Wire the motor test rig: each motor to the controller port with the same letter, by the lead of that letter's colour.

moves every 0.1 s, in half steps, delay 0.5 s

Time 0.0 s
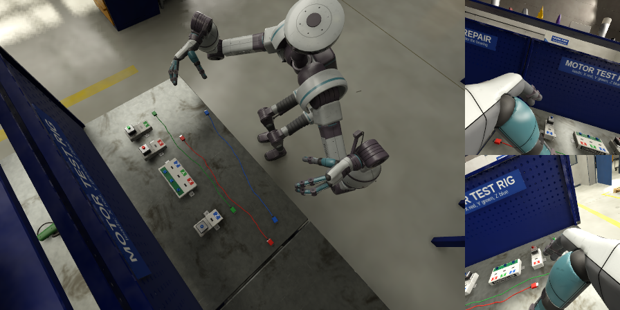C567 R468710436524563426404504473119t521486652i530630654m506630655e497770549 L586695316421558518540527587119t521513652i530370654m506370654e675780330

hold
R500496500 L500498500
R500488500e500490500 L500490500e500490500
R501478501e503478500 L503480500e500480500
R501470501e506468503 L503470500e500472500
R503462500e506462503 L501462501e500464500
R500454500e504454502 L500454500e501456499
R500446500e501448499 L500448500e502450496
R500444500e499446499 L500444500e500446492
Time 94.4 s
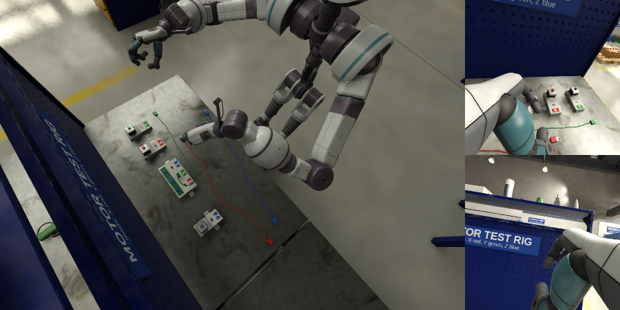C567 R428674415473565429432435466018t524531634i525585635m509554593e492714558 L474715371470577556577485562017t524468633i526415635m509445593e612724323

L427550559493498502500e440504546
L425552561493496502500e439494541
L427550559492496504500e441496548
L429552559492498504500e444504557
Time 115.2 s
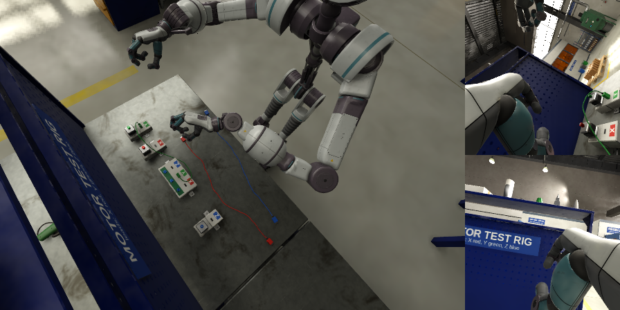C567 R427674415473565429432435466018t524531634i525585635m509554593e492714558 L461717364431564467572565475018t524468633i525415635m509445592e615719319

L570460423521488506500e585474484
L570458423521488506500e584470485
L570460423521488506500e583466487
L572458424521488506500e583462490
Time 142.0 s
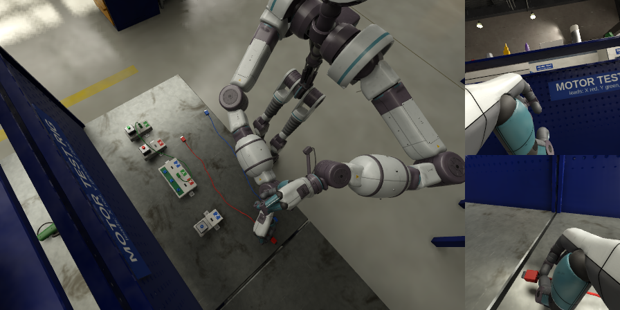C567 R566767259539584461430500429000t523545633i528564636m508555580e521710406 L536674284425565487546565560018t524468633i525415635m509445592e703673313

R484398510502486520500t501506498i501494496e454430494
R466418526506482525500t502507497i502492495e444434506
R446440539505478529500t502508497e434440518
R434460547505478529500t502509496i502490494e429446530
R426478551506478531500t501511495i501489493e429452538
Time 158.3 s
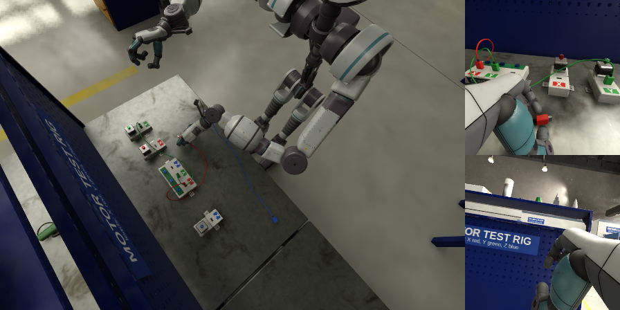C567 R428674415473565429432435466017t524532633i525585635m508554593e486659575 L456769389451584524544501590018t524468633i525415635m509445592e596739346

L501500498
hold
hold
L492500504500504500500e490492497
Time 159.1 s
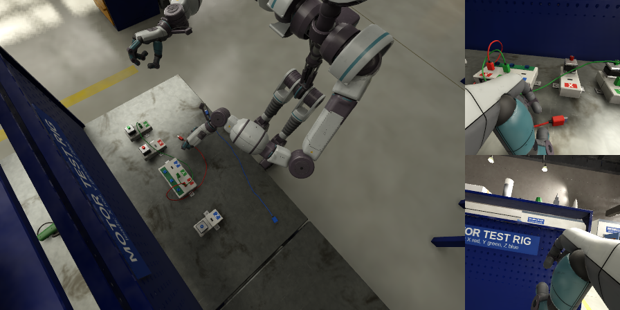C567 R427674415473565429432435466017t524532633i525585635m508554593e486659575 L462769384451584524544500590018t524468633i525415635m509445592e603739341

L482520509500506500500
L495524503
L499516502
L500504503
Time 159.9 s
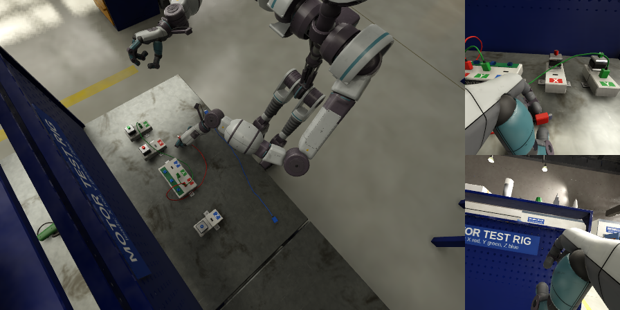C567 R428674415473565429432435466017t524532633i525585635m508554593e486659575 L455774388454584528553500585018t524468633i525415635m509445592e597737343

L505494509
L507496511
L506496512
L506498512e500498497
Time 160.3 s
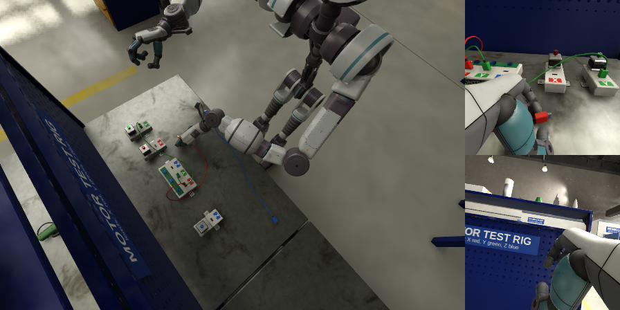C567 R428674415473565429432435466017t524532633i525585635m508554593e486659575 L455773389454584528553500585018t524468633i525415635m509445592e597738343

L507500513
L509494505
L511486493
L514484480
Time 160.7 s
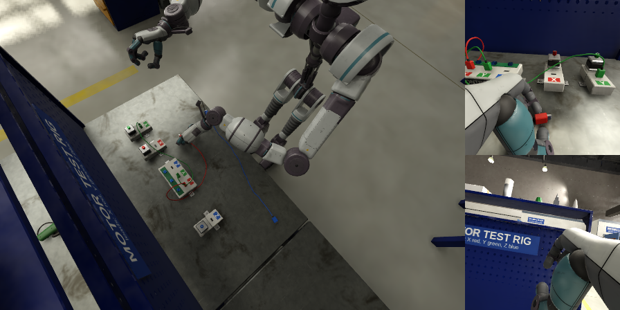C567 R428674415473565429432435466017t524532633i525585635m508554593e486659575 L456772391454584528553500585018t524468633i525415635m509445592e598739344

L517492473
L521500468
L521500468e527492476
L516500477
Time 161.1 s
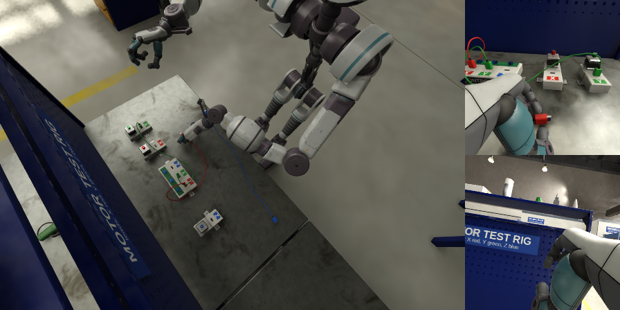C567 R428674415473565429432435466017t524532633i525585635m508554593e486659575 L458770393454584528553500585018t524468633i525415635m509445592e598738343

L508498491
R500500500
hold
hold
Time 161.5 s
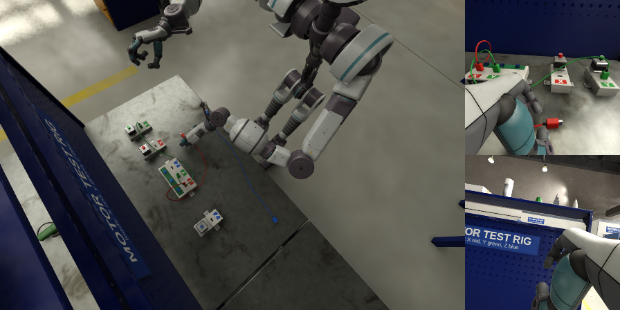C567 R428674415473565429432435466017t524532633i525585635m508554593e486659575 L462769387454584528553500585018t524468633i525415635m509445592e602738340

L491502505500506500500
L477502512500514500500
L468500518500518500500
L465500518502520501500
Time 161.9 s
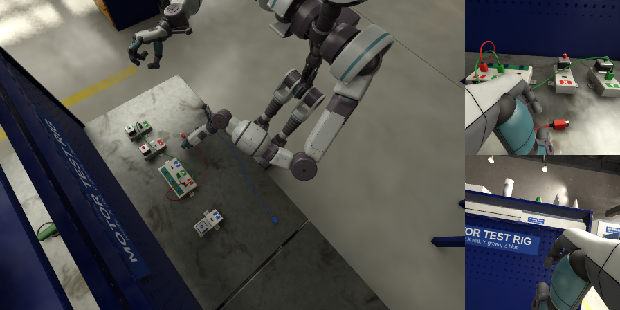C567 R428674415473565429432435466017t524532633i525585635m508554593e486659575 L463769385454584528553500585018t524468633i525415635m509445592e605737338

L470508515502518501500e481484495
L481522511500512500500e488492498
L492522504e497502503
L499518502e502506504
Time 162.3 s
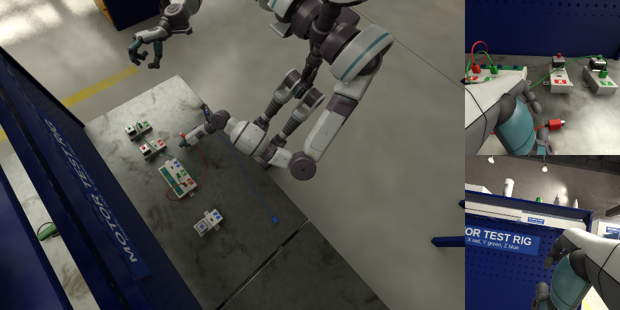C567 R428674415473565429432435466017t524532633i525585635m508554593e486659575 L460769387456584531558500581018t524468633i525415635m509445592e603736338

L498504499
L495496496
L492492491
L490492490
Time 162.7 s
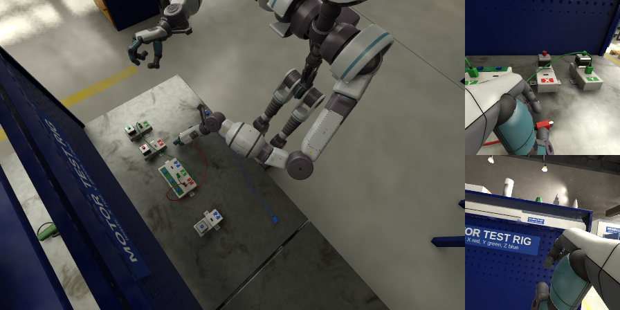C567 R428674415473565429432435466017t524532633i525585635m508554593e486659575 L455772390460584536567500575018t524468633i525415635m509445592e599733337

L492494491
L493496492
L493498489
L493498489
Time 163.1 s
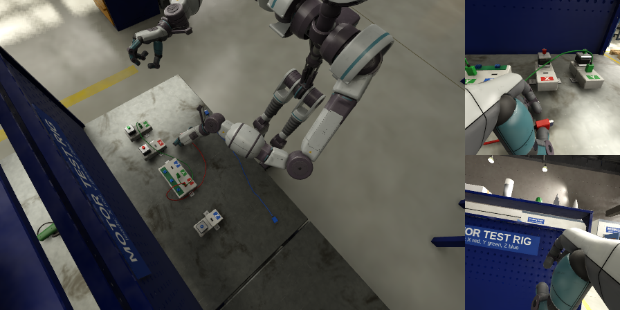C567 R428674415473565429432435466017t524532633i525585635m508554593e486659575 L454773389460584536567500575018t524468633i525415635m509445592e598733338

L498494490
L508486491
L520484488
L528490484e528492479
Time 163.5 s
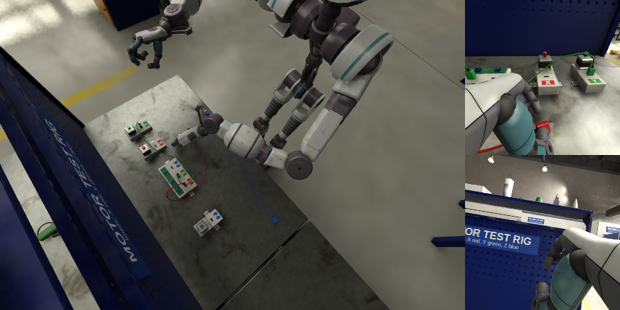C567 R428674415473565429432435466017t524532633i525585635m508554593e486659575 L453772388460584536567500575018t524468633i525415635m509445592e598733337

L533498485e530494478
L531500484
L523502490
L511500493
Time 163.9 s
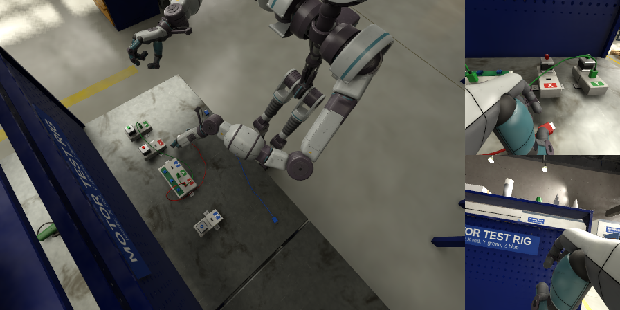C567 R428674415473565429432435466017t524532633i525585635m508554593e486659575 L453770385460584536567500575018t524468633i525415635m509445592e598732336

hold
hold
L499500502
L497504510500488500500
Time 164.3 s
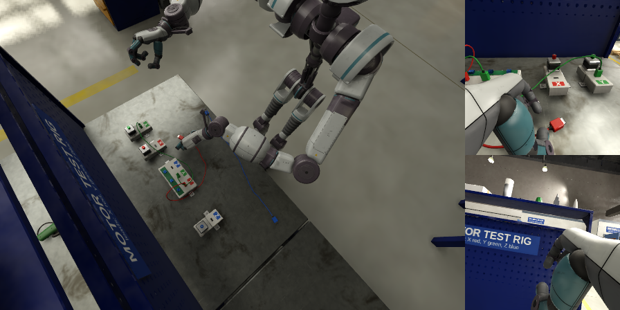C567 R428674415473565429432435466017t524532633i525585635m508554593e486659575 L460769382460584536567500575018t524468633i525415635m509445592e604731332

L493510518500476500500
L493514525500470500500
L492512522500472500500e476530545
L496516515500482500500e483518530
L498520506e494508513
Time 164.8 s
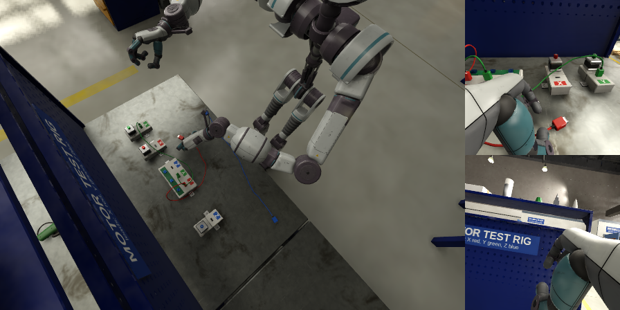C567 R428674415473565429432435466017t524532633i525585635m508554593e486659575 L460769382460584536567500575018t524468633i525415635m509445592e605731332

L500522500
L501518498
L500510500
hold
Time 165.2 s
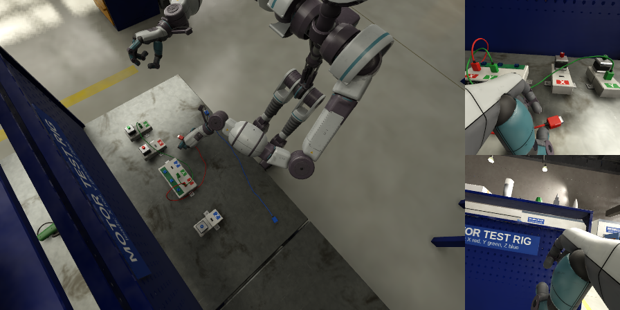C567 R428674415473565429432435466017t524532633i525585635m508554593e486659575 L459771386453584528550499587018t524468633i525415635m509445592e601738342

Lt500500501i500500501
hold
Lt500499501i500501501
Lt499496500i500504500
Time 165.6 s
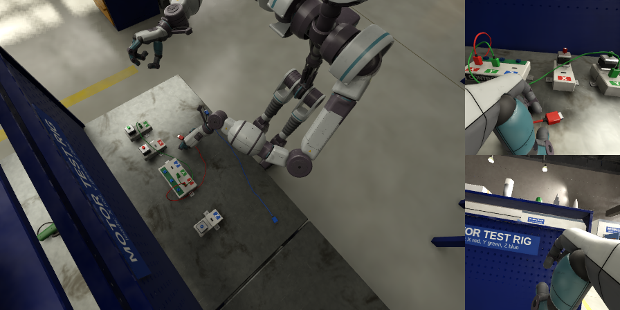C567 R428674415473565429432435466017t524532633i525585635m508554593e486659575 L459775386453584527549499587018t524468633i525415635m509445592e601739342

hold
Lt499496500i500504500
Li500504501
L498506499i500504501
Lt499498500i500504500
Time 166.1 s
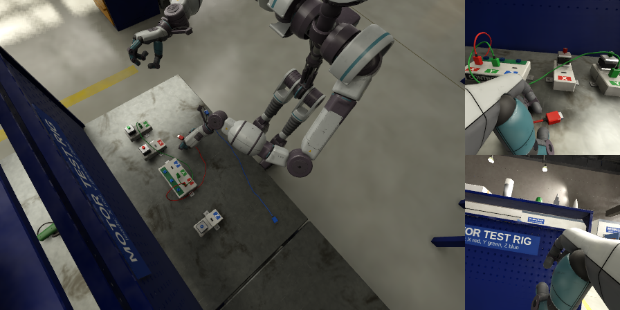C567 R428674415473565429432435466017t524532633i525585635m508554593e486659575 L459775386453584527549499587017t525468633i526416635m509445592e601739342

Lt499497500i500505500
Lt499497500i500505500
Lt499497500i500504500
L500506500t499497500i500504500
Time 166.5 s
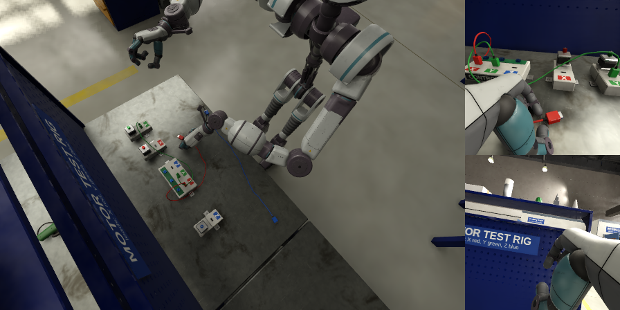C567 R428674415473565429432435466017t524532633i525585635m508554593e486659575 L459775386453584527549499587010t525464633i526421635m509445592e601739342

Lt499496501i500504501
Li500504501
Lt499496500i501505500
Lt499496500i501505499
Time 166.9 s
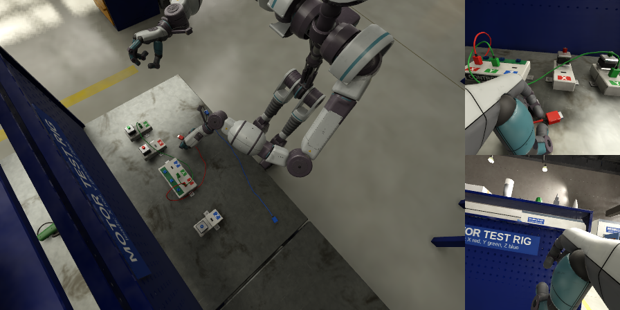C567 R428674415473565429432435466017t524532633i525585635m508554593e486659575 L459775386453584527549499587004t525461633i527428635m509445592e601739342

Lt499496500i501505499
Lt499496500i501504499
Li500504499
Lt499496500
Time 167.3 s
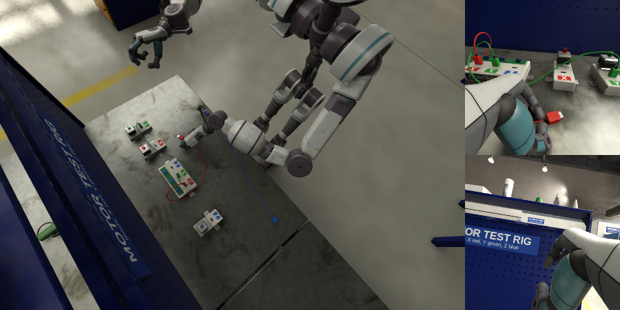C567 R428674415473565429432435466017t524532633i525585635m508554593e486659575 L459775386453584527549499587000t525458633i527432636m509445592e601739342

Lt499497499i500504498m500500499
Lt499496498m500500498
Lm500500497
hold
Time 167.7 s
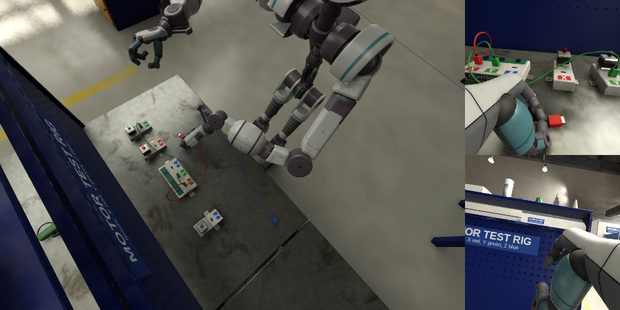C567 R428674415473565429432435466017t524532633i525585635m508554593e486659575 L459775386453584527549499587000t526455633i528436636m509445592e601739343

Lt499496499
Li501504498
L498502499m500500499
L498500499
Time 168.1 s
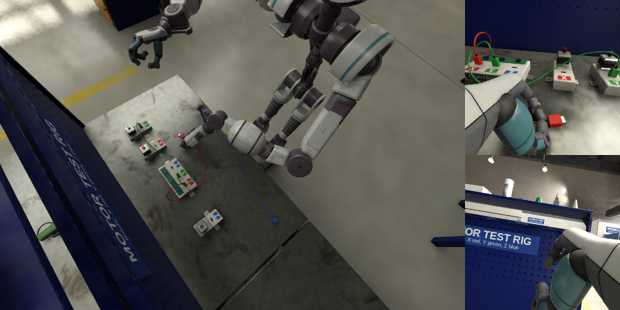C567 R428674415473565429432435466017t524532633i525585635m508554593e486659575 L459775386453584527549499587000t526455633i528436636m509445591e601739343

L498494499
L498488499
L500480500
L500476500m500500499
L500470500m500500498e491488492
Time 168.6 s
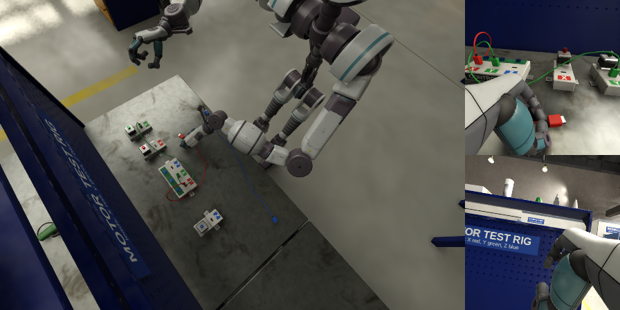C567 R428674415473565429432435466017t524532633i525585635m508554593e486659575 L459775386453584527549499587000t526455633i528436636m509445589e601739343

L499468502e489488491
L499478502e494492495
L500494500
hold
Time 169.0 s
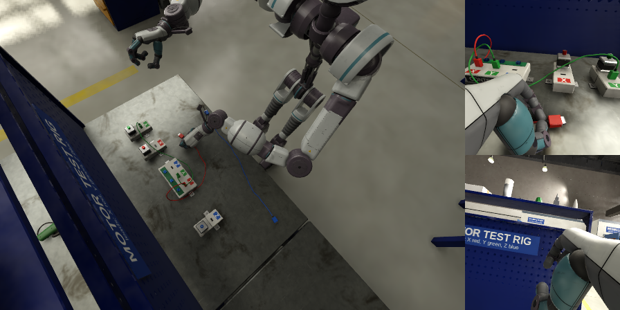C567 R428674415473565429432435466017t524532633i525585635m508554593e486659575 L458773386453584527549500587000t525455633i528436636m509445589e601739342

hold
hold
hold
L500456500492504501500
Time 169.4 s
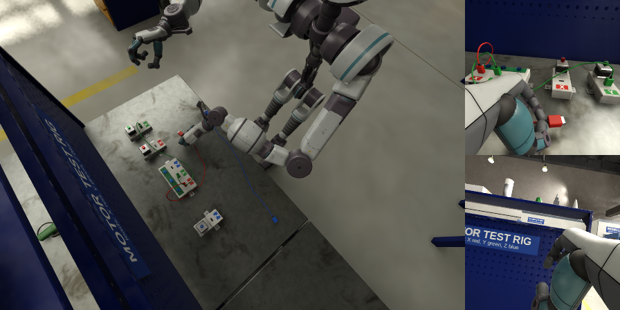C567 R428674415473565429432435466017t524532633i525585635m508554593e486659575 L458767386453584527549499587000t525455633i528436636m509445587e599737341

L497414500483512499500e473460473
L492402501477518500500e465442464
L489424501474520497500e467444468
L484446500471522497500e470452473
L480464496471524497500e475456477
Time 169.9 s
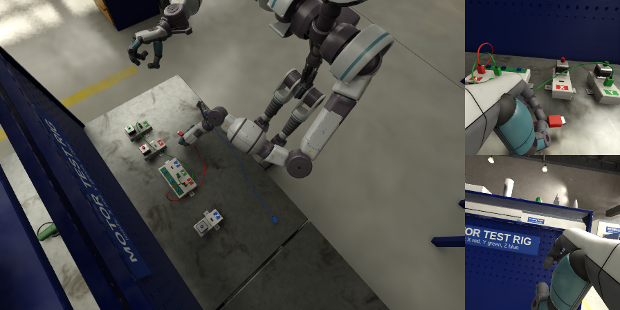C567 R428674415473565429432435466017t524532633i525585635m508554593e486659575 L459766386453584527549500587000t525455633i528436636m509445587e600737341

L480480496471524497500e479462481
L478484495472524500500e481462482
L478490498473524499500
L478490498473522499500
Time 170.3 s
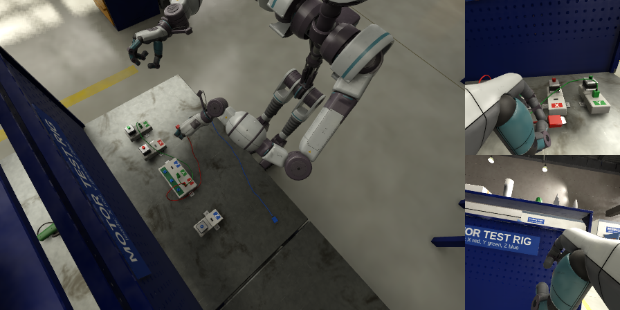C567 R428674415473565429432435466017t524532633i525585635m508554593e486659575 L457748386456588517560515579000t525455633i528436636m509445587e593727335

L478488498472524500500
L481490498470524499500
L480490496470522499500
L478490498473522499500e484458487
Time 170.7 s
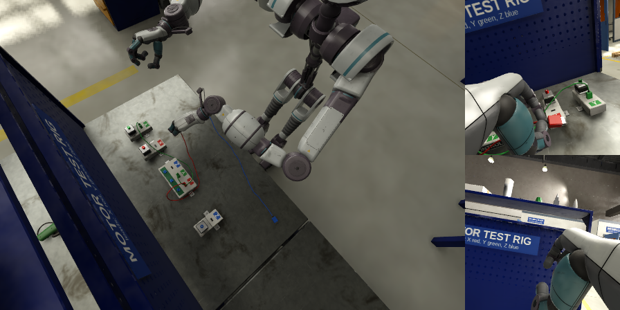C567 R428674415473565429432435466017t524532633i525585635m508554593e486659575 L452744384460591503574531560000t525455633i528436636m509445587e587716330

L480490499473524499500
L480488496472524500500
L481494498471524497500
L481492498471524497500
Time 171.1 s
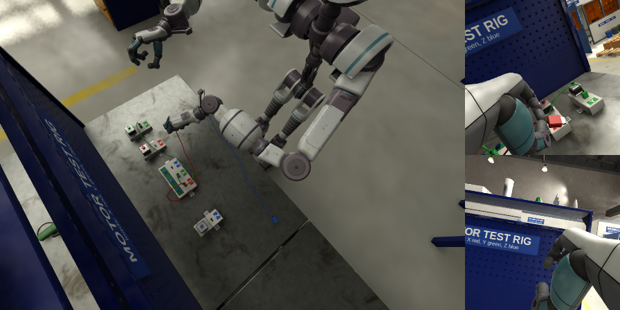C567 R428674415473565429432435466017t524532633i525585635m508554593e486659575 L448741383460591491582540541000t525455633i528436636m509445587e585711328

L480488496472524500500
L480492496473522499500e485460490
L480492496473522499500e483456492
L480490496473524499500
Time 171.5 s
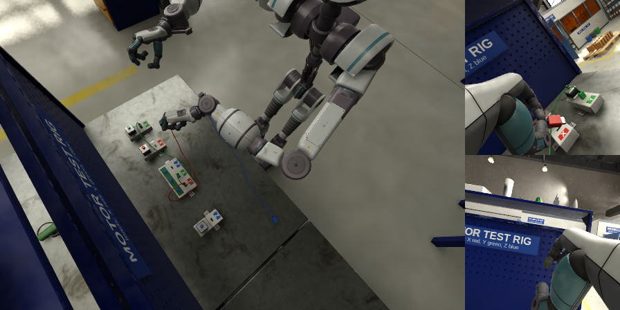C567 R428674415473565429432435466017t524532633i525585635m508554593e486659575 L444740382458588479587546517000t525455633i528436636m509445587e581703325

L483490496471524497500
L483492496471524497500
L480492496472524500500
L479494494472524500500
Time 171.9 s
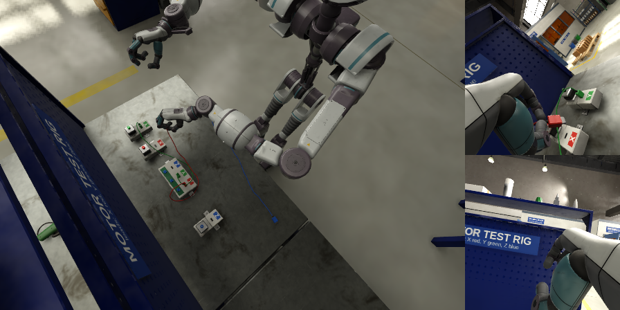C567 R428674415473565429432435466017t524532633i525585635m508554593e486659575 L439737381454582466589545489000t525455633i528436636m509445587e577693323

L479500494471522497500e484456497
L479506491471522497500e482458501
L474522487473524499500e483472505
L471538482473524499500
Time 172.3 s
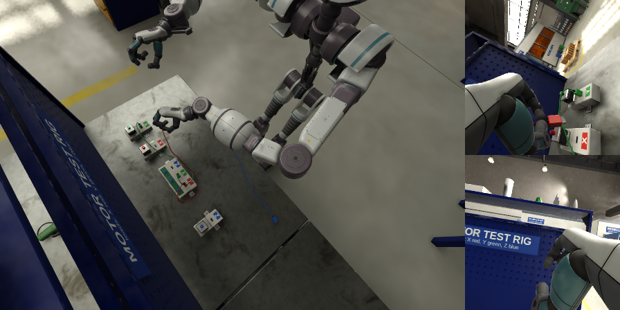C567 R428674415473565429432435466017t524532633i525585635m508554593e486659575 L435735380449575458586540467000t525455633i528436636m509445587e575686323

L468556476476520498500
L470568473480516499500
L475562477486514499500m500500501
L481544485488510498500e489514514
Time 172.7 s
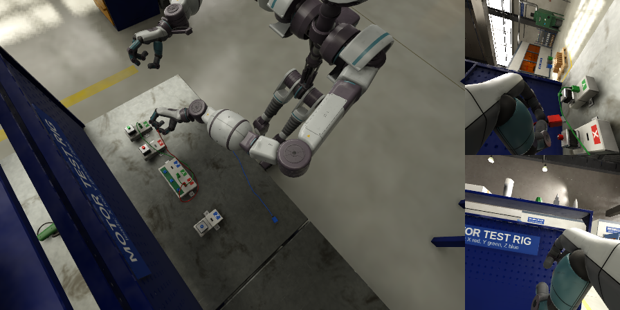C567 R428674415473565429432435466017t524532633i525585635m508554593e486659575 L430736378442566452579529446000t525455633i528436636m509445587e571678322

L491522492e492504509
Le497502503
hold
Lm500500499
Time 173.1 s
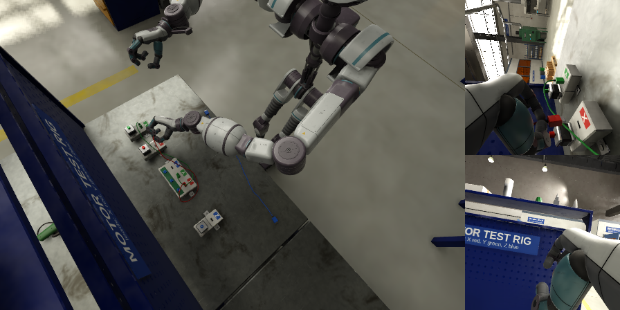C567 R428674415473565429432435466017t524532633i525585635m508554593e486659575 L423748373436558450570518431000t525455633i528436636m509445587e568679325

L501500498500502500500
L500502500497510497500
L500502500495520496500
L500500500494524495500
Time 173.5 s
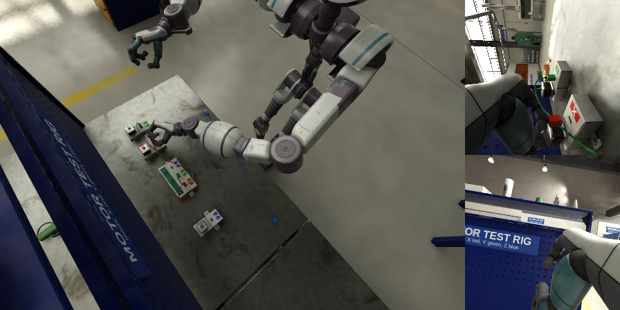C567 R428674415473565429432435466017t524532633i525585635m508554593e486659575 L421752372434556450568515428000t525455633i528436636m509445588e567681327

L503504500494524495500
L502502501495524493500
L501504498493524492500i501505497
L500500500492524494500t500495498m500500499
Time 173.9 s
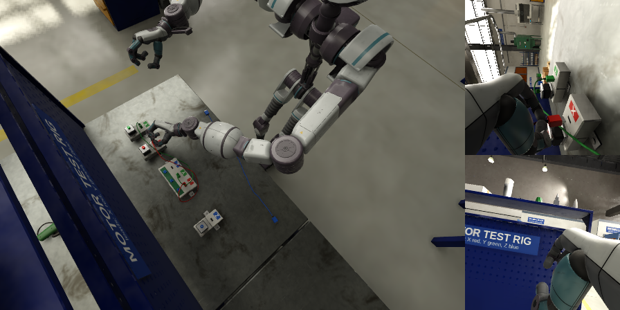C567 R428674415473565429432435466017t524532633i525585635m508554593e486659575 L421752372432556453563513423000t525455633i528436636m509445587e567679327

L502504501495522493500m500500498
L500504503497514495500t500494497i501506496m500500498
L499502502i501507496m500500498
Lt500493497m500500498
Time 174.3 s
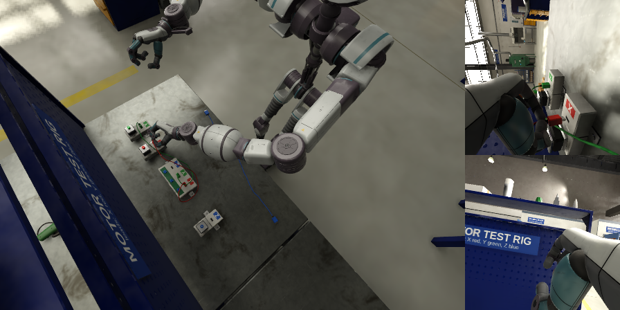C567 R428674415473565429432435466017t524532633i525585635m508554593e486659575 L421752372427557463548506413000t525455633i528436636m509445587e566672326

Li501508495m500500497
Lt500492497
Lt500491496i502509494m500499497
hold
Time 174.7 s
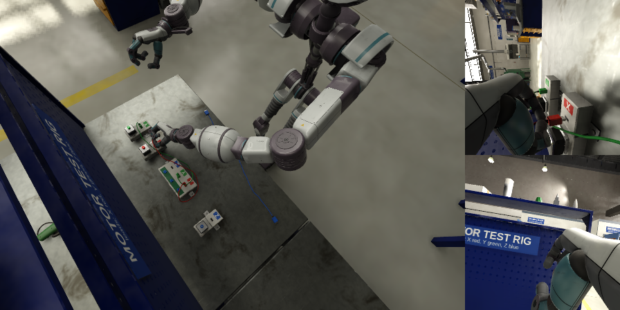C567 R428674415473565429432435466017t524532633i525585635m508554593e486659575 L421753373425558469539501408000t525454633i528436636m509445585e564668327

L497500503495500493500m500499498
L496500505489500488500
L495496506486500486500t500490495i502510493m500500499
L499504507486500486500t501489495i503511493
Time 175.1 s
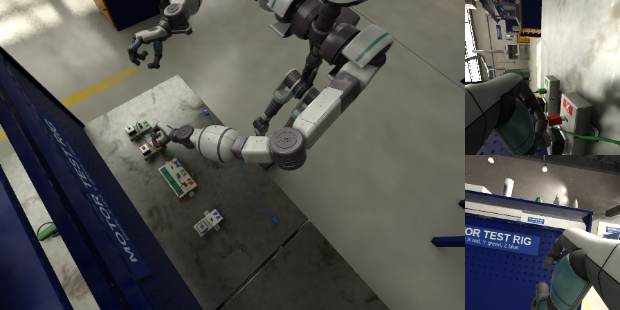C567 R428674415473565429432435466017t524532633i525585635m508554593e486659575 L421754373425558469539501408000t525454633i528436636m509445582e564668327

L499500504490500490500t501488494i502512492
L500500500
Lt501487493i503513491m500500501
L501500498500500500500t501491495i502510494m500500499
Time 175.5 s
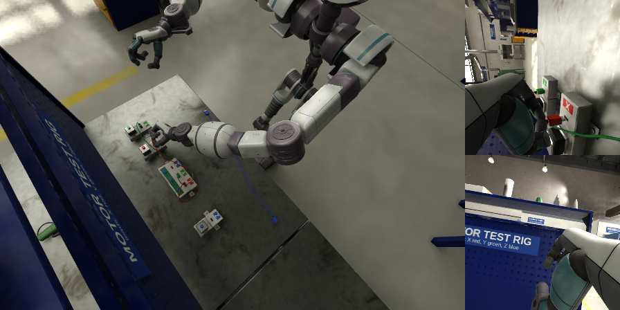C567 R428674415473565429432435466017t524532633i525585635m508554593e486659575 L421754373428561465539493408000t525454633i529436636m509444579e557657332

Li502509494
Lm500500499
Lt501491496
L499502502497500500500
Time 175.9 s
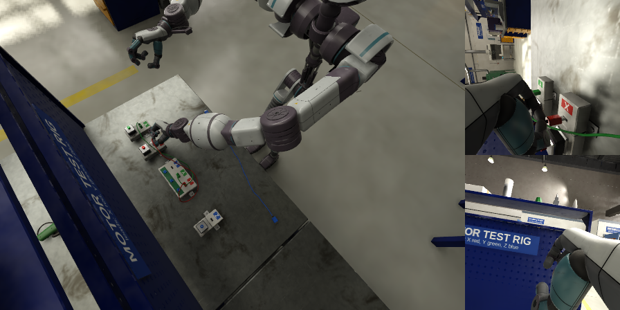C567 R428674415473565429432435466017t524532633i525585635m508554593e486659575 L421754374431562463538487408000t525454633i528436636m509444579e553650337

L498504499496502499500
L497504497
L495502496501504498500
L497502497501506498500
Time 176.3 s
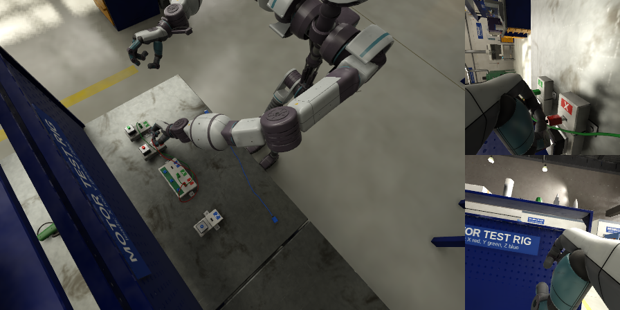C567 R428674415473565429432435466017t524532633i525585635m508554593e486659575 L421754374431562463538487408000t525454633i528436636m509444578e553650337

L498502496501508498500
L500502497503510500500
L500502497503508500500
hold
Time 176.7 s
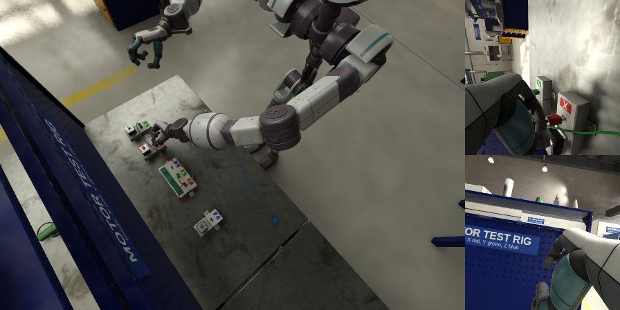C567 R428674415473565429432435466017t524532633i525585635m508554593e486659575 L420755374431562462537486408000t525454633i528436636m509444578e552650338

L498500499502502501500
hold
hold
hold
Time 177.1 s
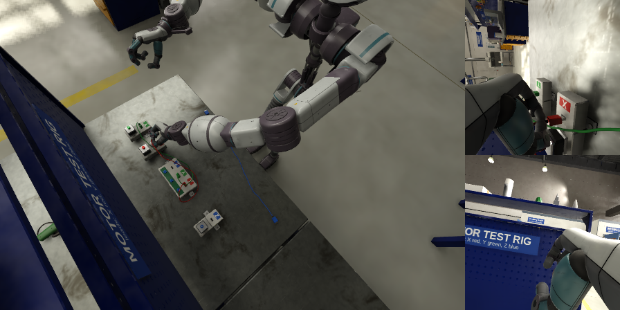C567 R428674415473565429432435466017t524532633i525585635m508554593e486659575 L420755373429563468531487406000t525454633i528436636m509444578e553651337

L500500500500502500500
L500500500498510499500
L500500500498518499500
L501500498501522498500
